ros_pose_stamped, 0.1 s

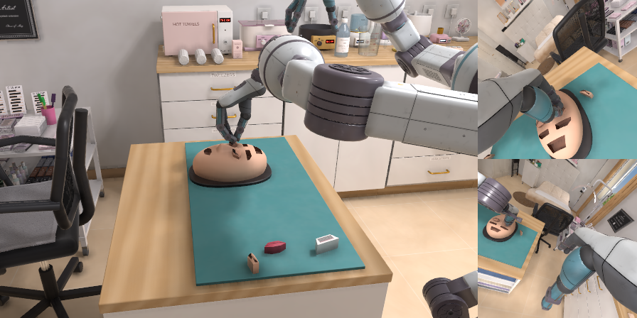R 513 -586 1158, 0 0 -100, 100 0 0, 119, tips 21 -14 152, 30 130 154, 6 130 155. L 761 -283 906, 0 8 -100, -99 -17 -1, 0, tips 21 -52 153, 30 -66 155, 6 -63 154. Base. Camera 733 819 1371, 1 -90 -44, -100 -1 0
right_pose: {position: {x: 0.5134, y: -0.5861, z: 1.1585}, orientation: {x: 0.707, y: 0.707, z: 0.000, w: 0.001}}
right_gripper: {position: 0.1190}
right_thumb: {thumb_x: 0.0213, thumb_y: -0.0136, thumb_z: 0.1519}
right_index: {index_x: 0.0300, index_y: 0.1296, index_z: 0.1536}
right_middle: {middle_x: 0.0057, middle_y: 0.1302, middle_z: 0.1545}
left_pose: {position: {x: 0.7611, y: -0.2829, z: 0.9059}, orientation: {x: -0.764, y: 0.644, z: 0.026, w: 0.032}}
left_gripper: {position: 0.0000}
left_thumb: {thumb_x: 0.0211, thumb_y: -0.0517, thumb_z: 0.1527}
left_index: {index_x: 0.0296, index_y: -0.0665, index_z: 0.1550}
left_middle: {middle_x: 0.0060, middle_y: -0.0635, middle_z: 0.1539}
base: {forward: 0.0000, left: 0.0000, turn_left: 0.000}

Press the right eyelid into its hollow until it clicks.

right_pose: {position: {x: 0.5153, y: -0.5871, z: 1.1575}, orientation: {x: 0.707, y: 0.707, z: 0.000, w: 0.000}}
left_pose: {position: {x: 0.7683, y: -0.2906, z: 0.9158}, orientation: {x: -0.723, y: 0.690, z: 0.027, w: 0.024}}
left_gripper: {position: 0.0068}
left_thumb: {thumb_x: 0.0211, thumb_y: -0.0407, thumb_z: 0.1528}
left_index: {index_x: 0.0296, index_y: -0.0765, index_z: 0.1550}
left_middle: {middle_x: 0.0060, middle_y: -0.0745, middle_z: 0.1539}
base: {forward: 0.0000, left: 0.0001, turn_left: 0.000}
